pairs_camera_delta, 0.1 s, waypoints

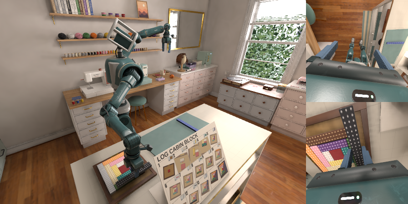R -94 357 713, 0 89 46, 61 36 -70, 29. L 131 -510 1394, 0 89 45, 41 41 -82, 110. Base. Camera 1555, 0 -89 -45

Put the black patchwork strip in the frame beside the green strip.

R: position x=-15 y=+12 z=-21 rotation rx=-0.3 ry=+0.0 rz=+0.2 grip=-5 | L: position x=+0 y=+0 z=+0 | base forward=+0 left=+0 turn_left=+0.0
